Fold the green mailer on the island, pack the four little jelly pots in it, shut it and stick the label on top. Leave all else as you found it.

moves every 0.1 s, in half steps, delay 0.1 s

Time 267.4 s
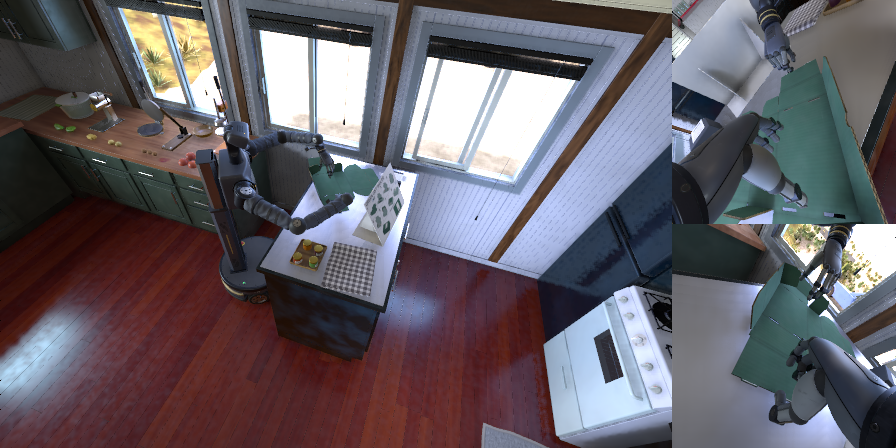C547 R521828586498599510481490598025t516519606i516575607m506544574r490540566l479539559e465797517 L498815658501600500438500578096t515512623i521394624m504405626r487412624l473422611e420787719

Lr501488498l500485493
hold
Re502486496 Lr500495499
Re502476493
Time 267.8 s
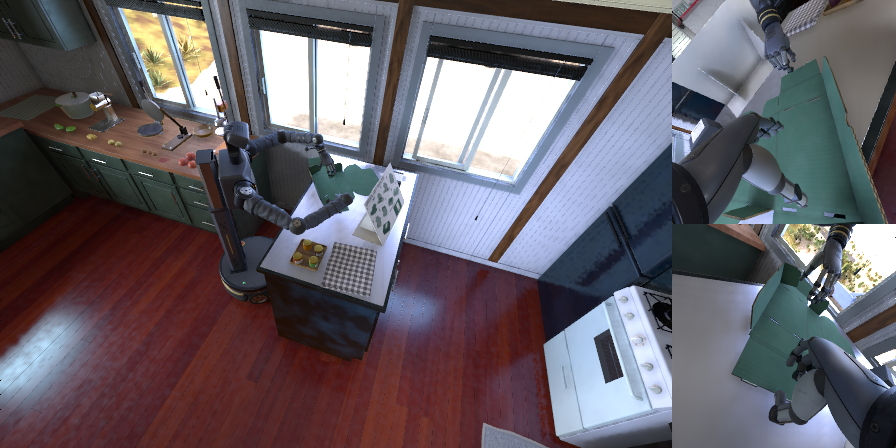C547 R521828586498599510481490598025t516519606i516575607m506544574r490540566l479539559e465797517 L499815658501600500438500578096t515512623i521394624m504394626r488394622l473400604e420787719

Re501474492 Ll499496498
Re499478493
hold
hold
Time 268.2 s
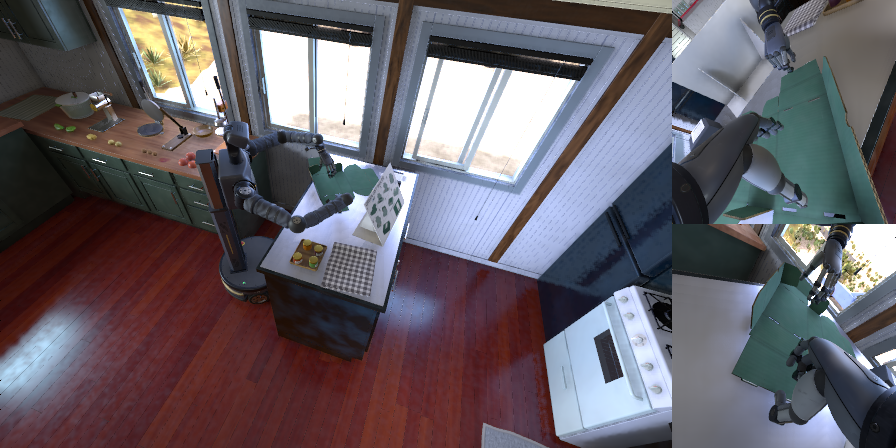C547 R521828586498599510482490598025t516519606i516575607m506544574r490540566l479539559e465792515 L499815658501600500438500578096t515512623i521394624m504394626r488393622l472396602e420787719

hold
hold
R500506500 L500526500
R499512498 L500552500
R500514500 L500562500
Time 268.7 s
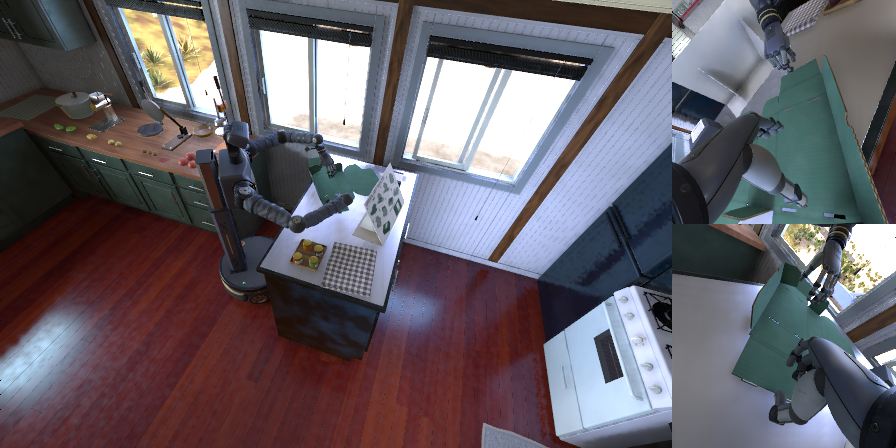C547 R521828586498599510482490598025t516519606i516575607m506544574r490540566l479539559e465792515 L499817658501600500438500578096t515512623i521394624m504394626r488393622l472396602e420788719

R500514500 L500558500
R500520500 L499546498
R498526501 L500532500
R500522503 L500524500
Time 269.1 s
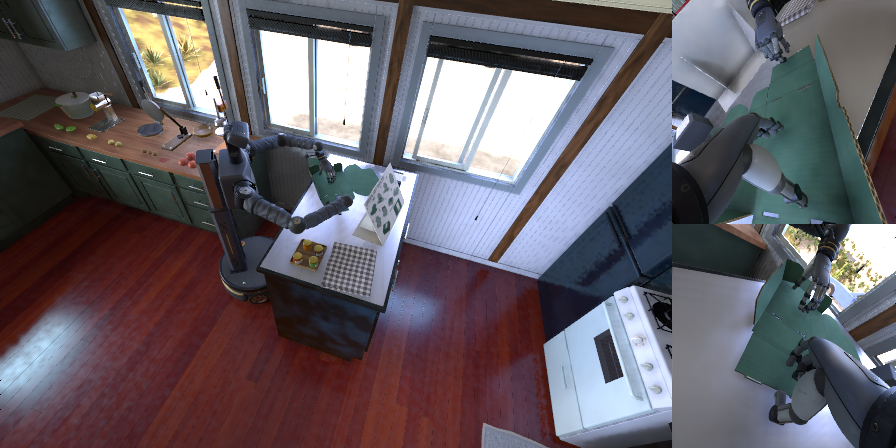C547 R521832586498599510481490598025t516519606i516575607m506544574r490540566l479539559e465793515 L499829658501600500438500578096t515512623i521394624m504394626r488393622l472396602e419794719

R500514503 L498524501
R499508508 L498524501m500499500
R497508515 Lt501500500
R499508517t501500500
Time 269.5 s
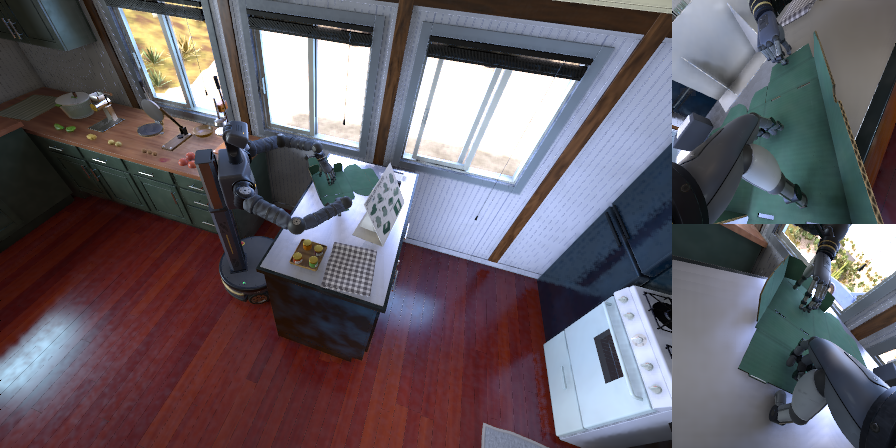C547 R520835587499599510482490598025t516519606i516575607m506544574r490540566l479539559e465795515 L498831658503600499438503578096t514512623i521394624m504394625r488393622l472396602e418796720

R497506515501500502500 Lm500499501
R498504513514500504500
R499500508526500506500t502502500e494516490 Lm500498502
R499496508533500508500 Lt502499501
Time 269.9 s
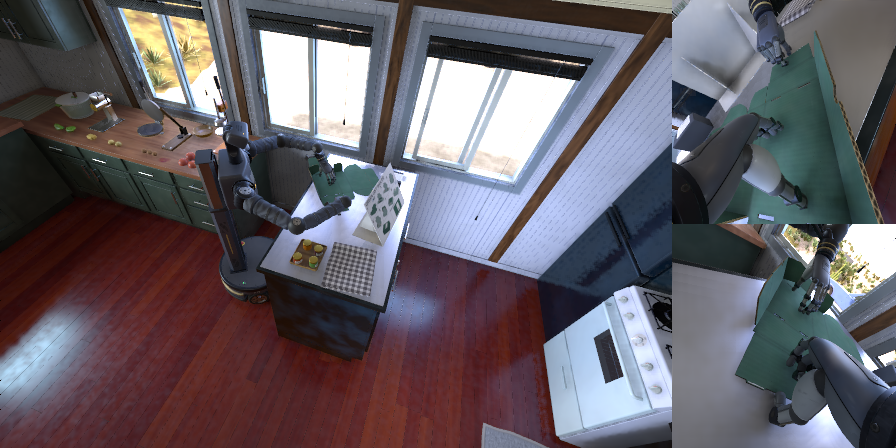C547 R520834589498599514482486597027t516517607i516575607m506544574r490540566l479539559e465796515 L499831658503600499438503578096t514513623i521394624m504395624r488393622l472396602e418796720

R501492507536498508500t502503500 Lt502498501m501497502
R501486507533498508500t502504499 L500524503m501496501
R501480507529500506500t502505498 L500524503504500507500t502498501
R498470510 Lm500495501
